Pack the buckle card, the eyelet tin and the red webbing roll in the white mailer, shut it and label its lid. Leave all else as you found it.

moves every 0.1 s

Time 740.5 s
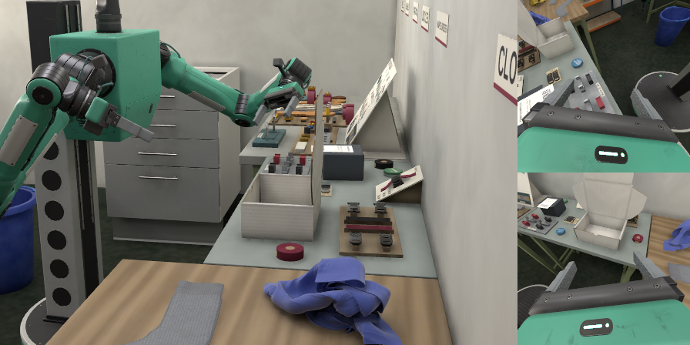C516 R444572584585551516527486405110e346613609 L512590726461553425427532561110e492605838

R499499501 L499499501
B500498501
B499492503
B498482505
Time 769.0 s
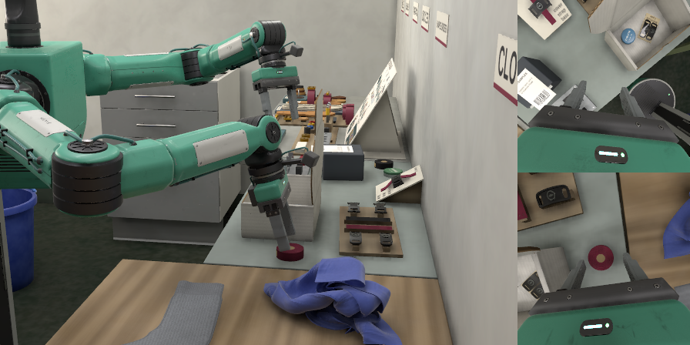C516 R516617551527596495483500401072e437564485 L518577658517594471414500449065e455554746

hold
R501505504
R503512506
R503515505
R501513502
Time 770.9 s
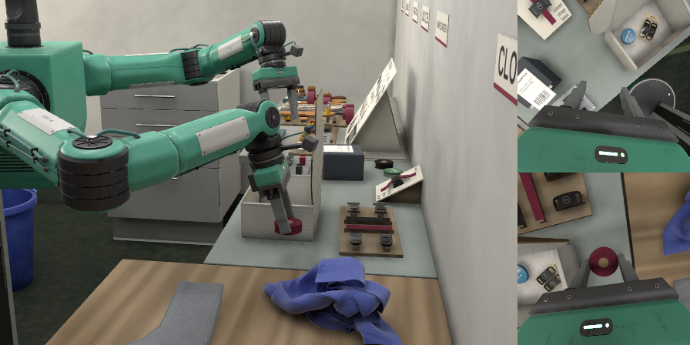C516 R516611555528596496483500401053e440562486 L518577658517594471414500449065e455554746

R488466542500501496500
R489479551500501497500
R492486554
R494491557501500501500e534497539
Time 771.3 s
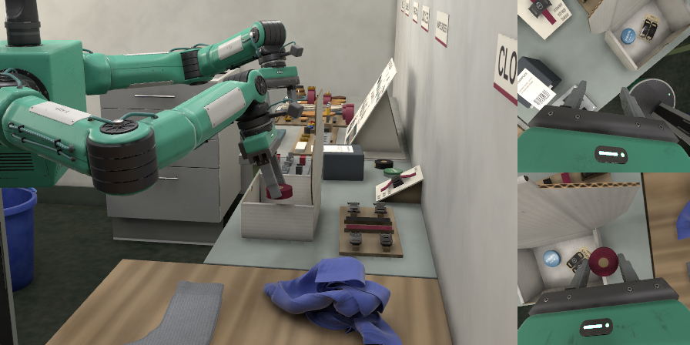C516 R512598575532595495482501402053e451559496 L518577658517594471414500449065e455554746

R495493557501500503500e533497542
R497494556501500505500e532496546
R497495557501499505500
R497499556500498505500
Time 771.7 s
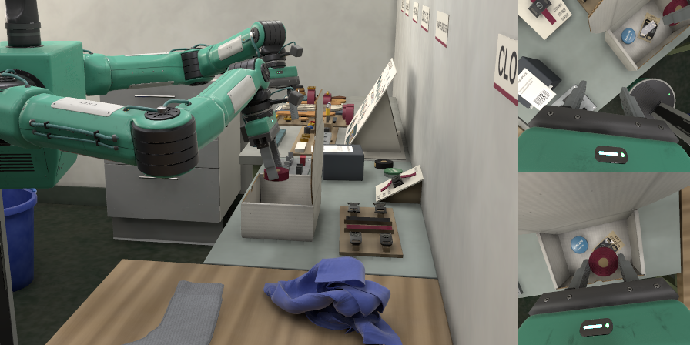C516 R511596599526596496482501402053e464557514 L518577658517594471414500449065e455554746

R496502553500498505500
R496509540500499504500
R497515525
R498512510
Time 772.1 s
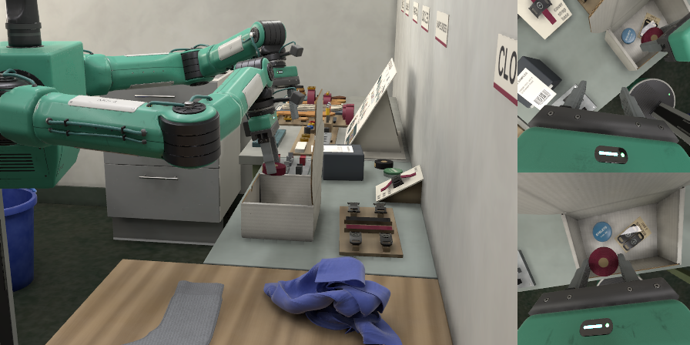C516 R511599616521598496484500401053e471559530 L518577659517594470414500449065e455554746

hold
R499499500500500500500
hold
hold
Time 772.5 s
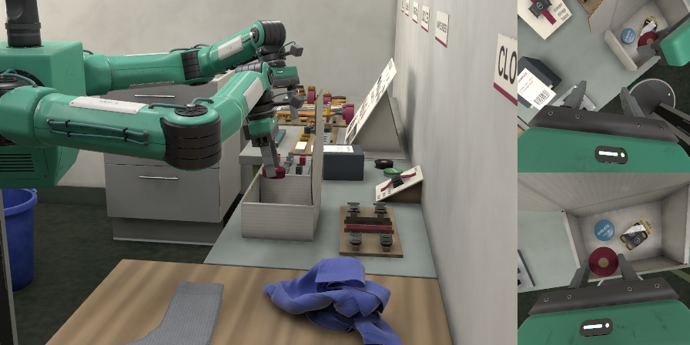C516 R510601617521598496484500401053e472559531 L518577658517594470414500449065e455554746

R499511500
R498524500
R498534500500499500500
R498536500
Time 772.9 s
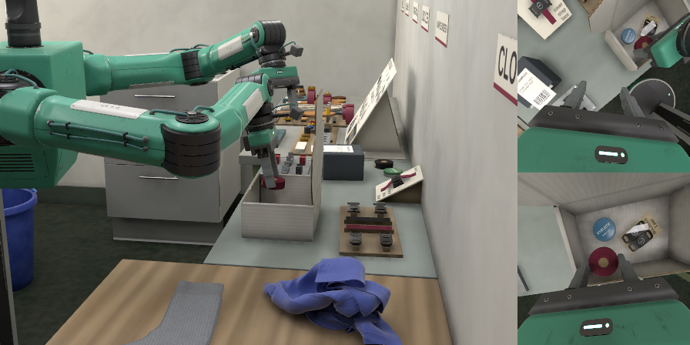C516 R510610618520598496484500401053e471564530 L518577658517594470414500449065e455554746

R499531499
R499525499
R499518500
R499514500500500500512
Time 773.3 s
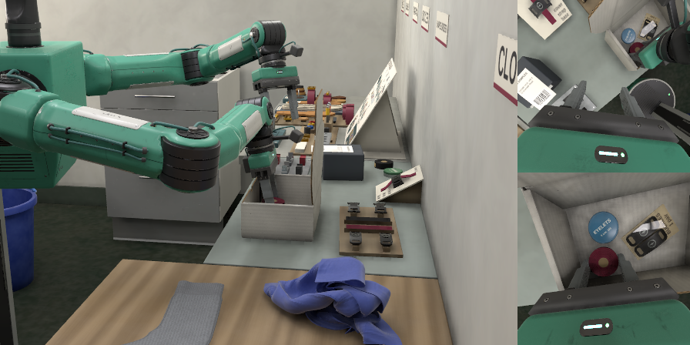C516 R510621618520598496484500401053e470570530 L518577658517594470414500449065e455554746

R499507500
hold
hold
hold
hold
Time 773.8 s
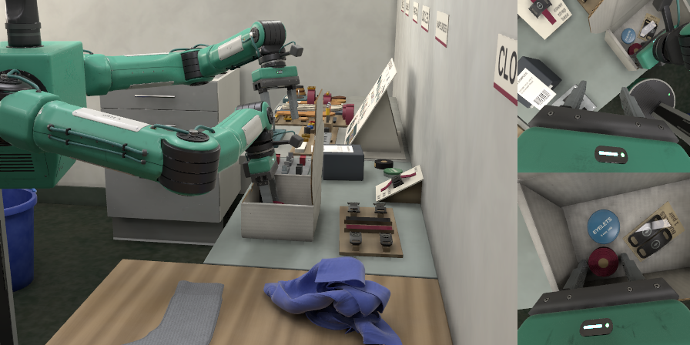C516 R510623618520598496484500401065e470571530 L518577658517594470414500449065e455554746

R499485499 L507494493501506500463
R499470499 L515488487502512500500
R500457496500498500500 L522483479502517500500
R500451493500495499500 L527481476503520501500
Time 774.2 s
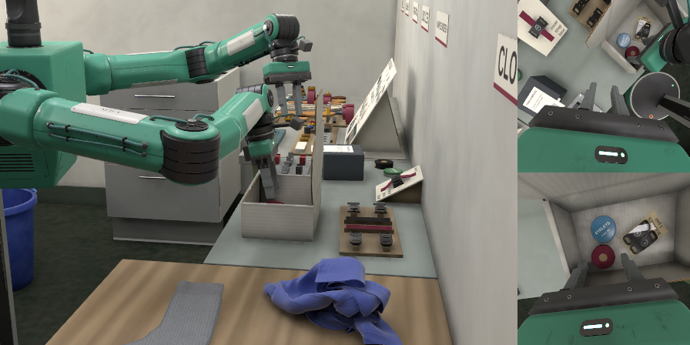C516 R510611617520598497486499401065e471566530 L525572653512595470406501465028e460552738

R500448485501489499500 L529481475503522501500
R500451478501484499500 L527481476503522500500
R501458471500480499500 L524484478502522500500
R501464468500477499463 L522487480502522500500
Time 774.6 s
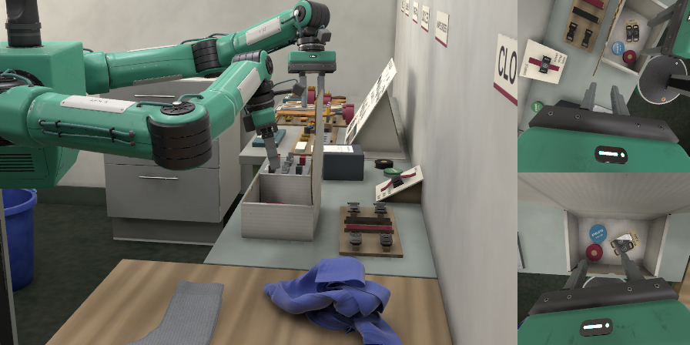C516 R511592607522597503511500401064e468557521 L536565643501596472400500497028e468545718

R503471465500476499500 L517496482502519500500
R505474465500475499500 L513504484502515499500
R506475466500476500500 L507513488502510499500
R508474466500476500500e484490476 L503517493501505499500
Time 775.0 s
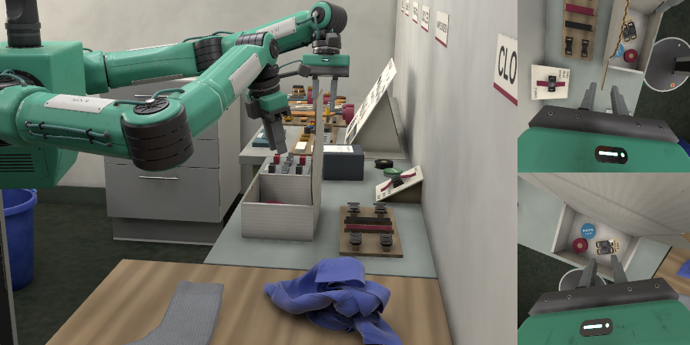C516 R513582594521597510541500409028e460553508 L541567637496597475401500516028e471542704

R511474466500475500500 L500512497
R512474466501475500500
R513475467501475500500
R514478468500475500500 L498499501500500500500
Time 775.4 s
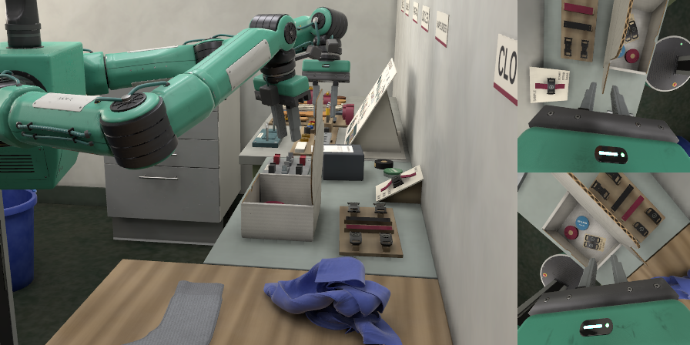C516 R518572580516597518570502428028e454550500 L541570636496597475401500517028e471544703

R514481471500475499500
R513484473500475499500
R512488475500475499500
R511494477500476499500
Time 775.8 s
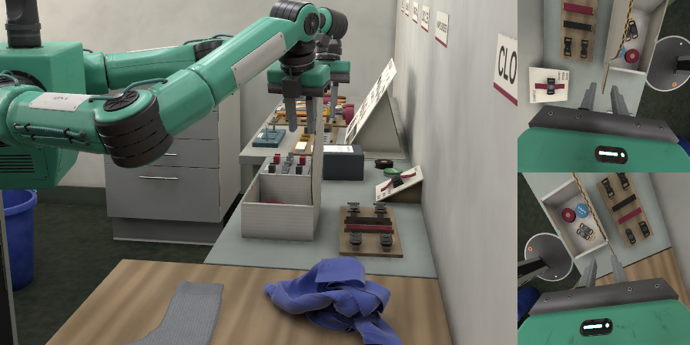C516 R524565566509597524592501462028e453548498 L541571636496597475401500517028e471544703

R510501482500480499500
R508507488500484499500
R505514496500488499500
R503519500500492500500
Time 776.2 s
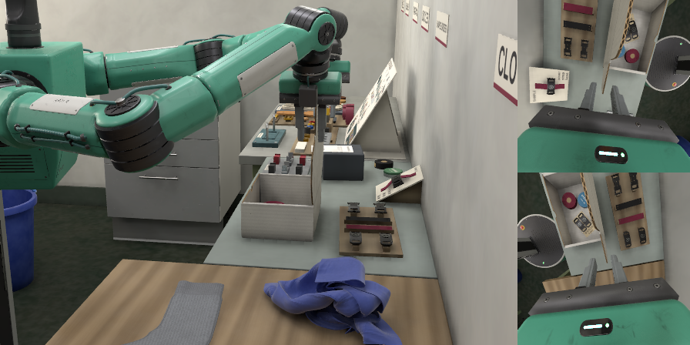C516 R527569562505597526598500481028e453550498 L541571636496597475401500517028e471544703

R501513502
R499504502
R498499501
hold
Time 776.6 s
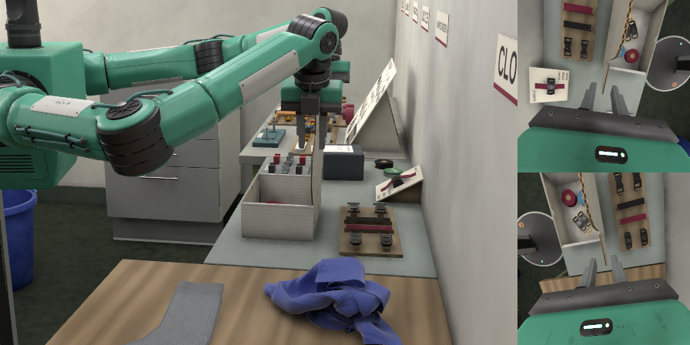C516 R528572562503597526599501484028e453552498 L541571636496597475401500517028e471544703

hold
hold
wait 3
R499506503500499500497 L497506501499500500497
R499513505 L497513499499500499500
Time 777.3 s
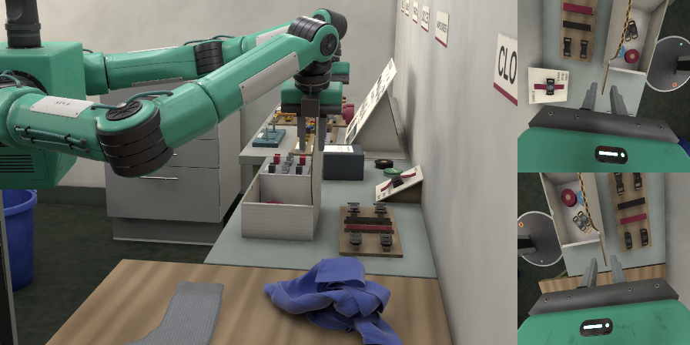C516 R528574562503597526599501485025e453552498 L541572636496597474401500517025e471545704

R500517506500499500497 L497518498499500499497
R500516506 L498517496
R499516506500500500497 L498517497500500500497
R499515505 L498514497
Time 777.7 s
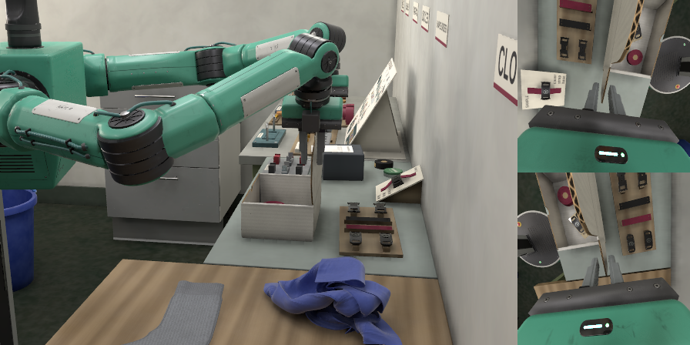C516 R528581564503596526599501485019e453556498 L541579634497597474401501517019e471549705

R499509503499500499497 L498509498500500500497
R499502502
R498498501500500500500 L498499501
R499498501500500500497 L498499501500500500497
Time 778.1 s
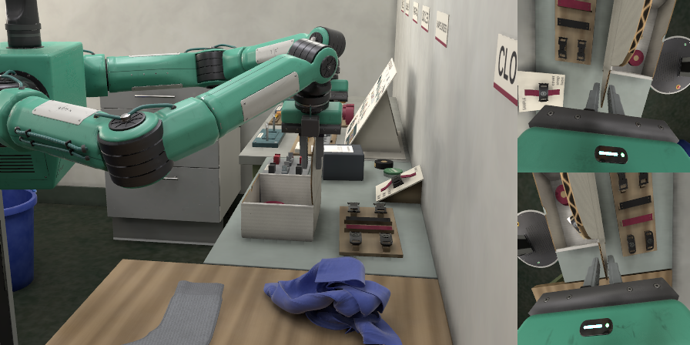C516 R528583565503597525599500485016e453557498 L540581633497597474401501517016e472550705

R499499501500500500500
R499499501500500500497 L499499501500500500497
hold
R499499501500500500497 L499499501500500500497
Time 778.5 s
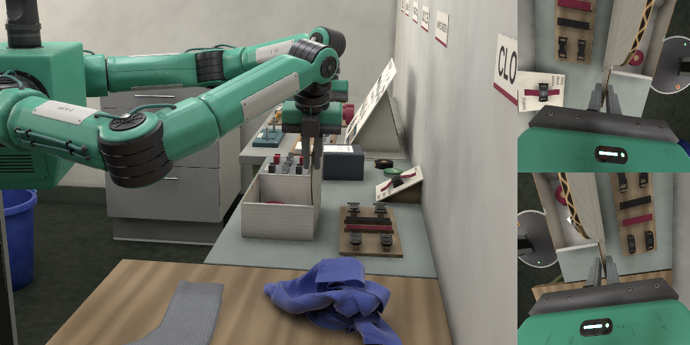C516 R528583565503597526599501485004e453557498 L541581633496597474401501517004e472550705

R499499501
R499499501500500500497 L499499501500500499497
hold
hold
hold
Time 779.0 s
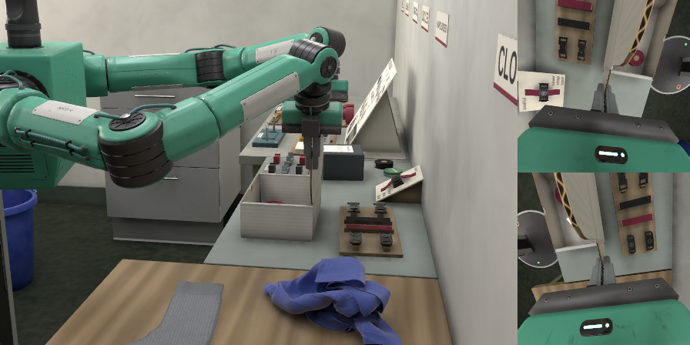C516 R528583565503597526599500485002e453557498 L541581633497597474401501517002e472550705

R496499501500507500500 L496499501500494500500
R494499501500513500507 L494499501499487499507
R492499502500517500500 L491499501499483499500
R492499503500519499500 L491499501499481499500
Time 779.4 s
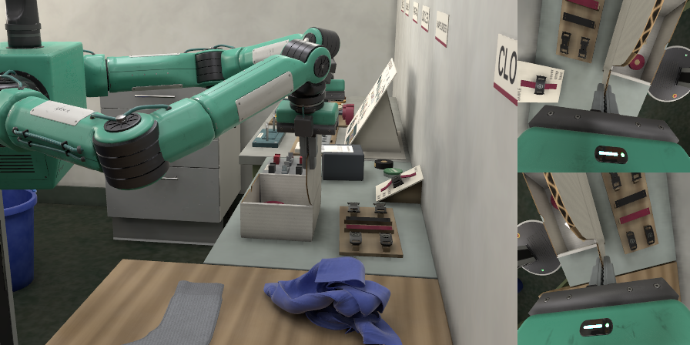C516 R527583565508597525595500470002e451557496 L539581633501596474400502502002e471551709

R491499503500522499500 L491499500499479499500
R491499504500523499500 L491499500499477498500
R490499506500525498500e496498496 L489500499499475498500
R490499507500526498500e497497497 L489500498499473498500
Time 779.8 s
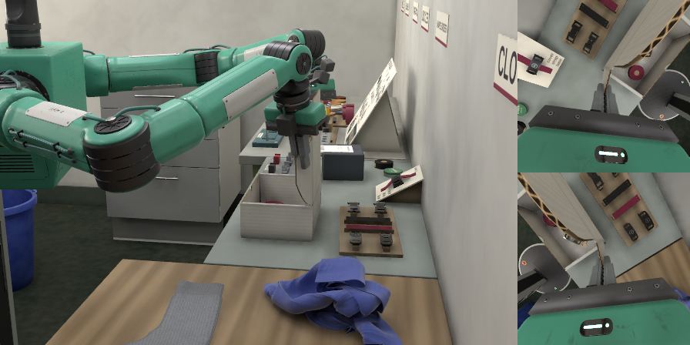C516 R524583566516596522584498445003e448557493 L536582633510596474403504475002e469552716

R489500508500528498500e500496500 L488500497499472497500
R489501508500529498500 L488501496499471497500
R490500509500529498500 L488501495499471498500
R491501510500530499500 L488501495499470498500
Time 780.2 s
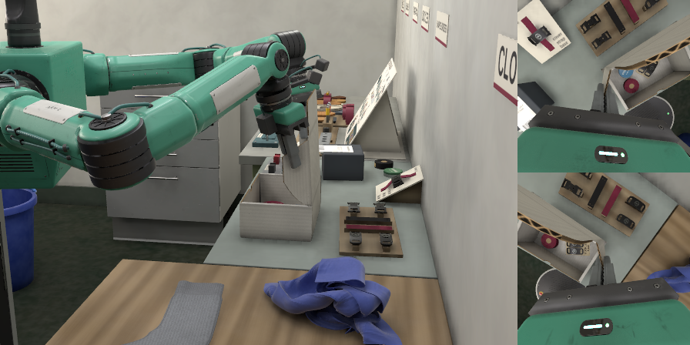C516 R519584569528595512551496414003e447556492 L531582631525595479425505434002e468551719

R491502511500531498500 L489502494499469498500
R491502512501532498500 L489503493498468498500
R492503512502531498500 L489504492497469499500
R492504512503528497500 L489505493497472498507
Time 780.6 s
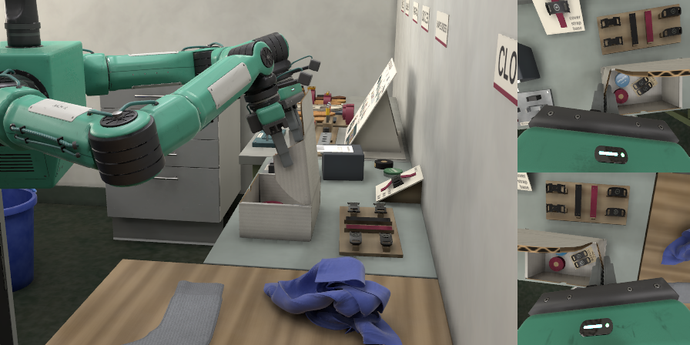C516 R516584574534594500507497400003e451556496 L527583628535593488461503408003e469550717

R490507511503524495507 L488507494496476497500
R488509510503520494500 L486509495495480495500
R486512508502511492500 L486512498496488493500
R486513505501504490500 L487513501498496491500
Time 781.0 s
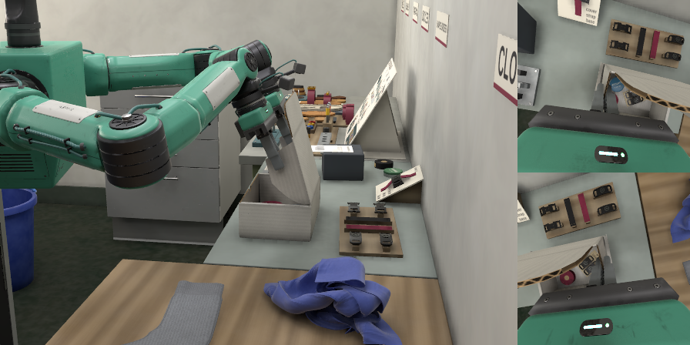C516 R512587577544590492479501402003e452558498 L522586626545589493488498401003e469552718

R487515503499500489500 L488515502499500490500
R489516503499499490500e494507494 L490515502499500489500
R490516502499499490500 L491515502499500490500
R492516502499499490500 L492515501499500490500
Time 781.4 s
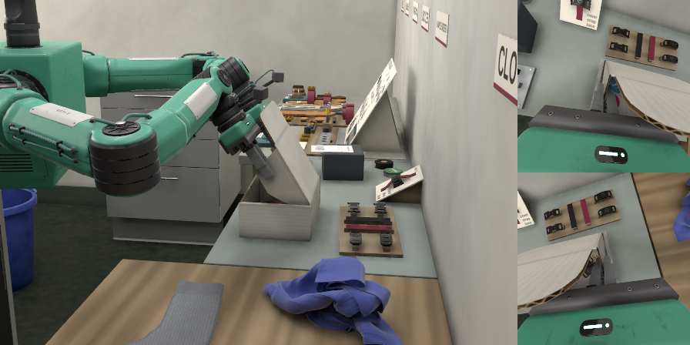C516 R508592578557582490479503402003e449560495 L518590627558581490488496401003e467557723

R493515502499499491500 L494514501500500491500
R494514502499499491500 L495513501500500492500
R496513501499499492500 L496512501500500493500e498508504
R497512501499499493500 L497511500500500493500e499506501
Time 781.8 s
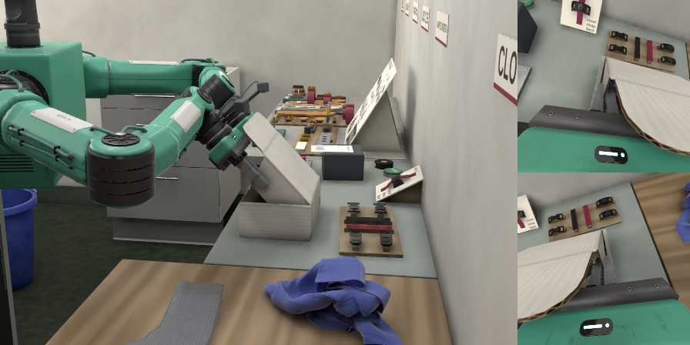C516 R506597579569571488480504402003e448565494 L515595627569572488487495401003e466561726

R498508501
L499503500501500499500
hold
hold
R499499500500500500500
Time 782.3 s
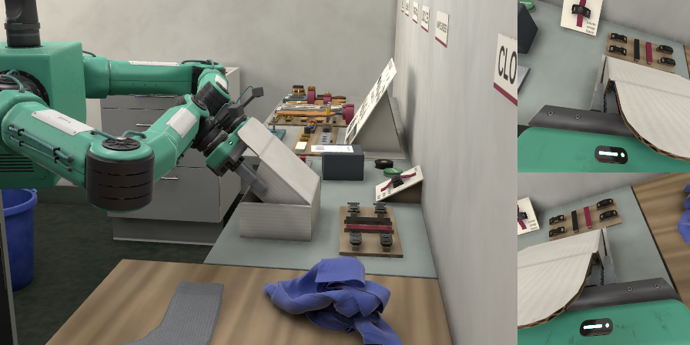C516 R505599579573568488480504402003e448566494 L515598627573567487487495401003e465562727

hold
hold
hold
R499499501500500500511
hold
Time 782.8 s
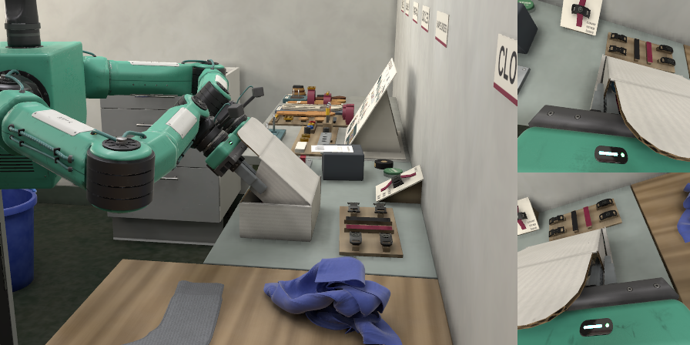C516 R505599579573568488480504402014e448566494 L515598627573568487487495401003e465562727

hold
R491493502500499500500
R482485502
R476476497501498501500
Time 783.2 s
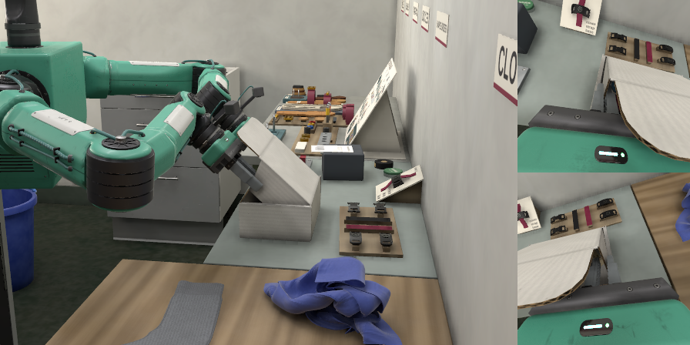C516 R503597579572568488480504402014e447565493 L515598627572568487487496401003e465562726

R476471490502495502500
R489471482505487505500
R507474479508479508540
R521478481511474509540
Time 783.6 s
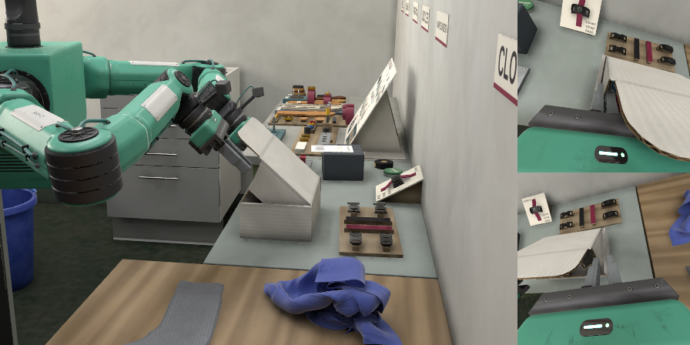C516 R497585573568573505497510401024e434559482 L515598627572568488487496401003e465562726

R529481485512472509540
R533486492512472509540
R534489498512473509536
R534494505513473509500 L499501499500501500507
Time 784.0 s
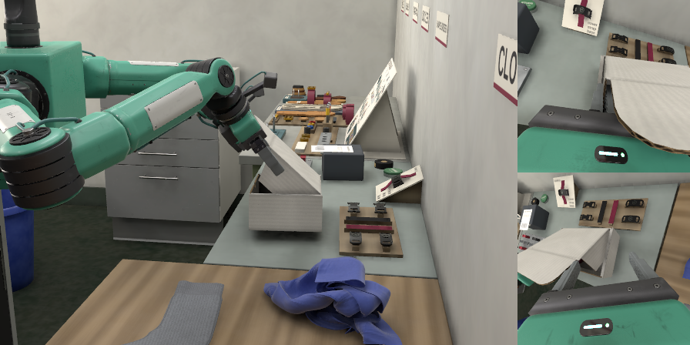C516 R509580568552577537528526408094e424558476 L515597628573568488488496401004e465562727

R533499511513473509500
R531506516512473509500e536512525 L499501499501502501507
R529510521511473509500
R526514526511473509500 L498501500500502501507
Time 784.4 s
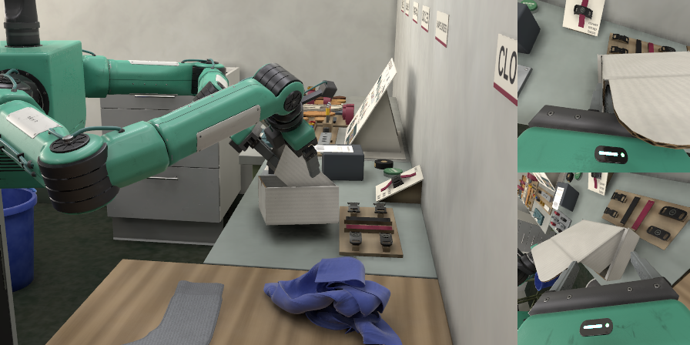C516 R523580572516570569559549436100e437563485 L515598628573568490489497401007e466561726

R522517529511474509500 L497501498499503500507
R516521535510474509500 L497500496499504500507
R511525540509474509500 L497499495499505501507
R503528544506479507500 L497498494499505501507
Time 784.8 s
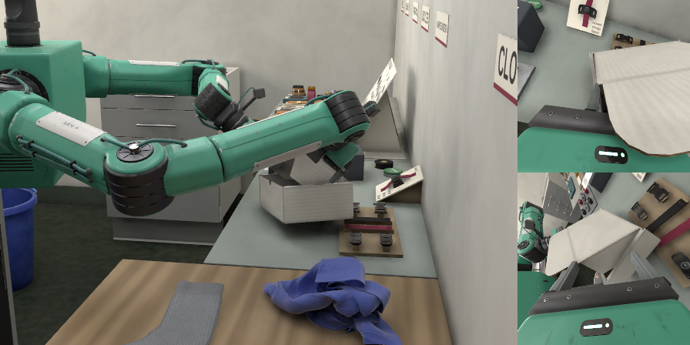C516 R530584580483557581570565469100e456570504 L516598629573568492492497400014e466562726

R496530546502486505500 L496497492498507500507
R491528543499493502500 L495495489498508498507
R489525542497499501500 L494495485498510499507
R488524542495502500500 L494495482499511500507
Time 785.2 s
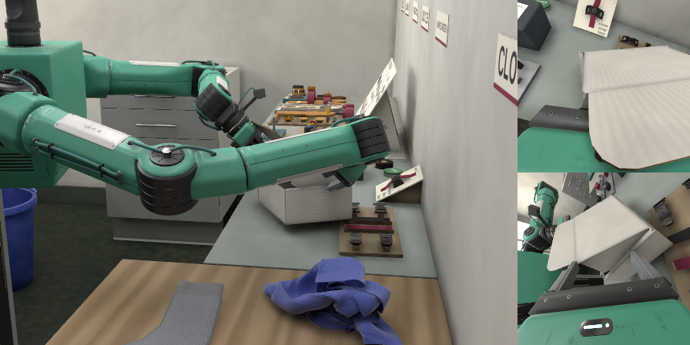C516 R530591590460545580569572495101e463574517 L516599632574568495497496400025e465562728

R488524543 L495495480500511501507
R490524541 L495495479501511501507
R504490480501500500500 L505502517501493500497
R507478463 L503503522500491499497
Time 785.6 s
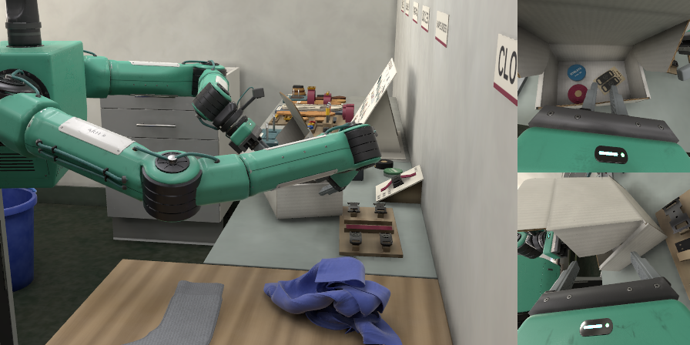C516 R528594596458544579568573496100e464577519 L516599631574567491493495400019e465562727

L500501510500496500497
hold
L499499501500500500497
hold
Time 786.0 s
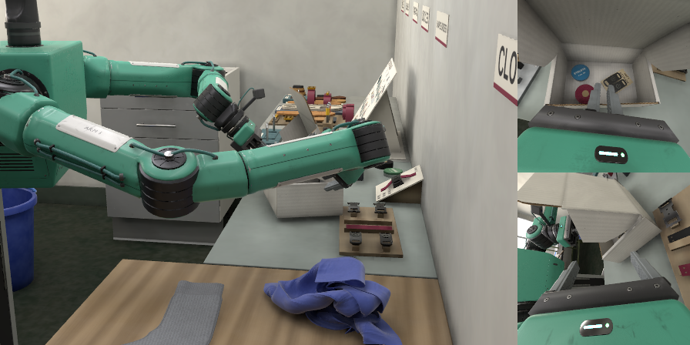C516 R529591591458543580569573497100e463576518 L516599633574567494496495400013e464563728

L499499500500500500497
hold
L499499500500500500497
L499499501
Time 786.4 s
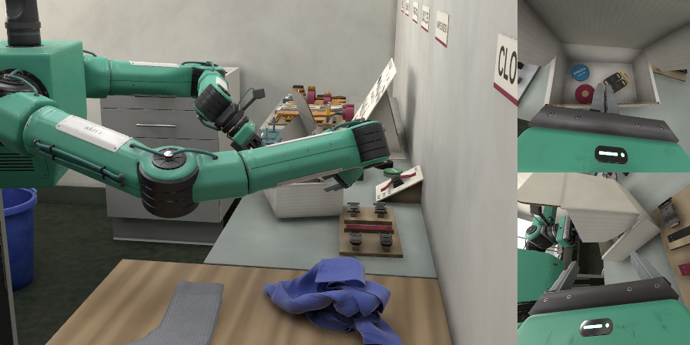C516 R529592591458543580569573497100e463575517 L516599633574567494496496400004e464563728

R499498499499500499460 L498497501500500499524
R501494489498502499460 L490489502
R503488479496505498460 L481479505500500501500
R500483480492510495460 L477467512501500504500
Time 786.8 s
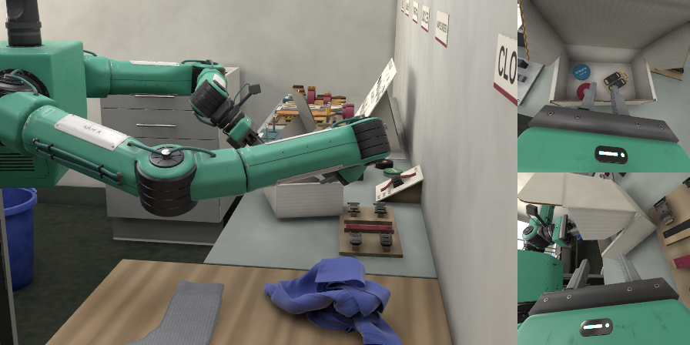C516 R530590587461546580569572493049e462574514 L513595634574567494496496400028e464561729

R496479489488514492500 L480460520502499506500e494473516
R492479499486517491500 L488458528503498509500
R491480505485518491500 L497459534504498512500
R490480510485518491500 L506463539504498514500
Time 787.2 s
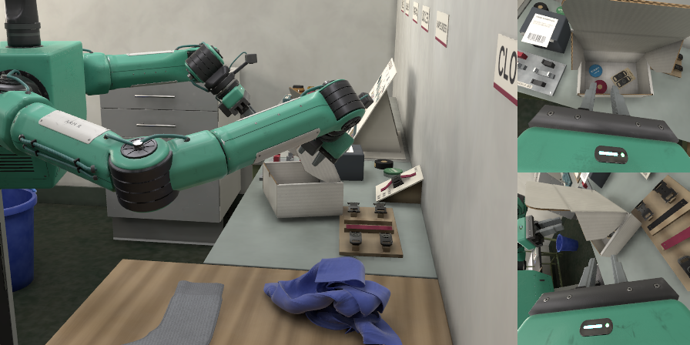C516 R528582585485564575572559463028e454567501 L508579644565576499498500400028e461550736

R489479513486518491500 L512471540504498514500
R487480516486518491500 L517487534504498511500
R487481517486518491500 L519505524503499507500
R488484518485518491500 L518516514
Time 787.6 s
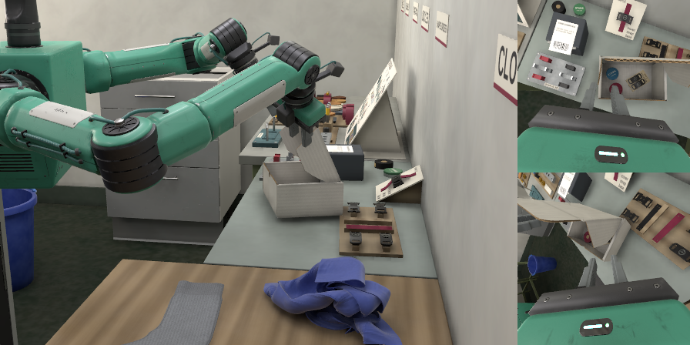C516 R523574591512579560565539435028e451557496 L514573657552585504500505400028e458546742

R489486519485518492500 L514519507500500501500
R490488520486517492500e510471513 L507512503
R492490520486517491500e514471520 L502504501
R494494518485518491500 L499499500
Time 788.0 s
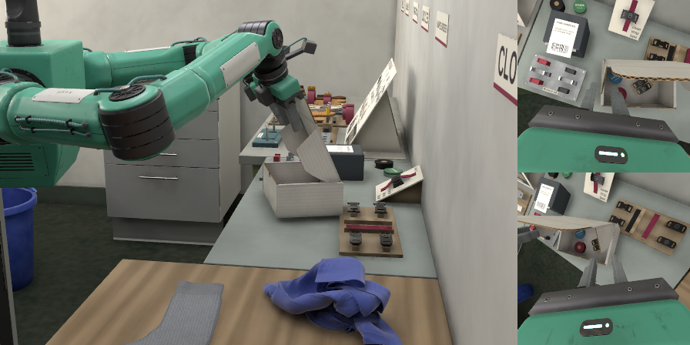C516 R520569598532586540552519417028e454545501 L519578659551586504500505400028e458548742

R496500516486517492500
R502508515488515493500
R508516512490512494500
R511520508494507497500
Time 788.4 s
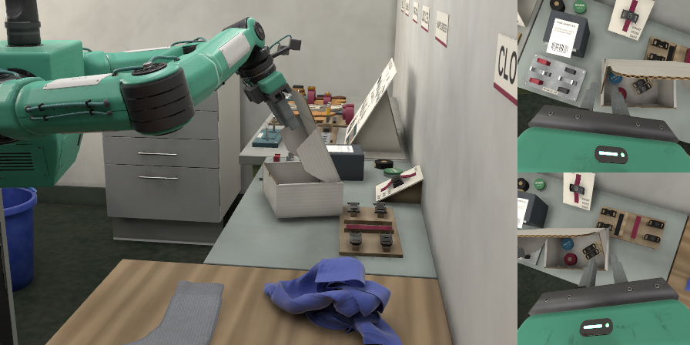C516 R521572605549586512530496405028e461539512 L519578659552586504500505400028e458548742

R510519504497503499500
R506512501
hold
R499499500500500499500
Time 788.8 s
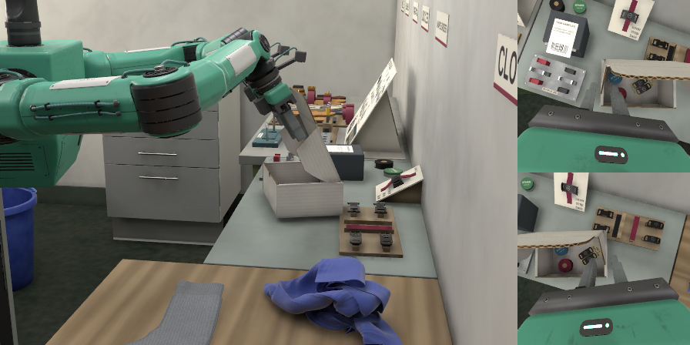C516 R524578606550586508528493404028e463541514 L519578659552586504500505400028e458548742

hold
hold
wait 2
L499499499
hold
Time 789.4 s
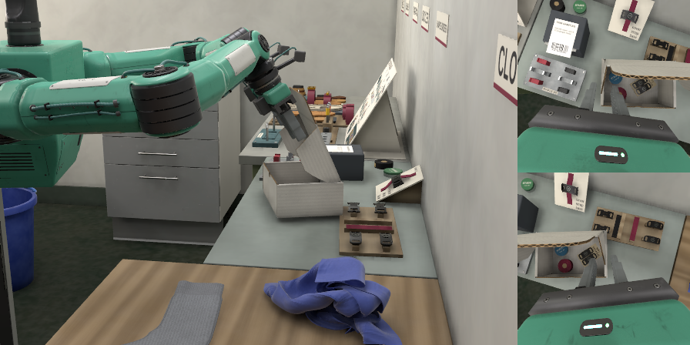C516 R524578606550586508528492404028e463541514 L519578659552586504500505400028e458548742

hold
hold
R503505502501500500497 L503505500500499501497
R507511503502501500500 L506511500500498501500
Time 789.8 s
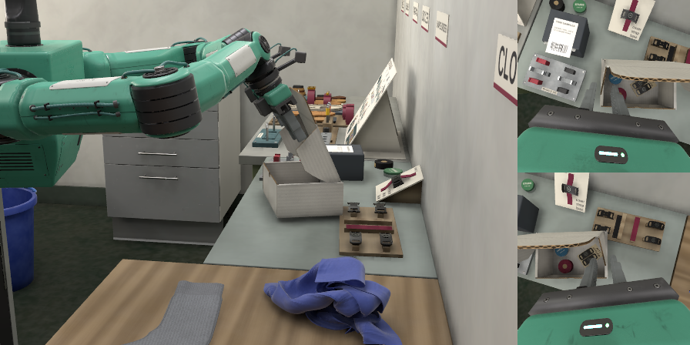C516 R525579606550586509527493404025e464542514 L520579659551586505501505400025e458549742

R510516503502501500497 L508516501
R510516502501500500500 L508516501500499500497
R508515502500500500497 L508514502
R506513502 L507512501500500500497
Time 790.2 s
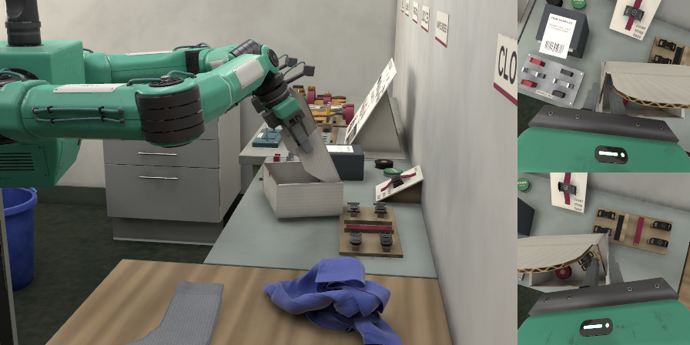C516 R529585607550586509527495404019e465546516 L523585659550586505502505400022e459552741

R504508501500500500497 L504508501
L501503500500500500497
R499499500
R498499500500500500497 L498498500500500499497
